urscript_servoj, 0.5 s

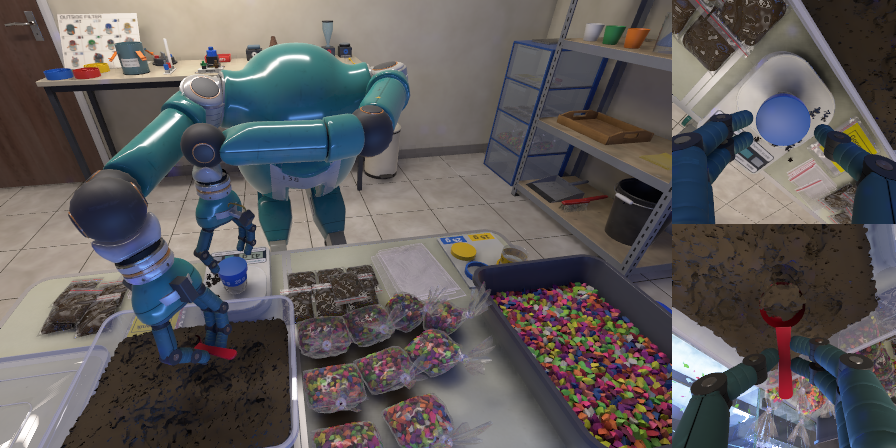R joints 92 52 -24 72 71 -101 -114, 666 -237 147, 13 25 -96, -80 60 5, 8, tips 0 -13 144, 12 13 147, -12 13 146. L joints 126 5 -71 67 -94 94 40, 433 -211 124, 0 0 -100, 66 -75 0, 58, tips 0 38 146, 12 -37 147, -12 -38 147. Torso joints 268. Base. Camera 1019 -131 576, -80 19 -56, 24 97 -1
servoj([1.6051, 0.9149, -0.4151, 1.2653, 1.2358, -1.7671, -1.9863]) # right
rq_move(238) # right
set_thumb([0.000, -0.013, 0.144]) # right
set_index([0.012, 0.013, 0.147]) # right
set_middle([-0.012, 0.013, 0.146]) # right
servoj([2.2058, 0.0865, -1.2418, 1.1663, -1.6426, 1.6322, 0.7019]) # left
rq_move(137) # left
set_thumb([0.000, 0.038, 0.146]) # left
set_index([0.012, -0.037, 0.147]) # left
set_middle([-0.012, -0.038, 0.147]) # left
set_torso([0.268])
set_base([0.000, 0.000, 0.0000])

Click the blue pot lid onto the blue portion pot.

servoj([1.6050, 0.9151, -0.4153, 1.2665, 1.2353, -1.7669, -1.9858]) # right
rq_move(255) # right
set_thumb([0.000, 0.010, 0.132]) # right
set_index([0.012, -0.005, 0.138]) # right
set_middle([-0.012, -0.008, 0.136]) # right
rq_move(193) # left
set_thumb([0.000, 0.024, 0.145]) # left
set_index([0.012, -0.024, 0.146]) # left
set_middle([-0.012, -0.025, 0.147]) # left
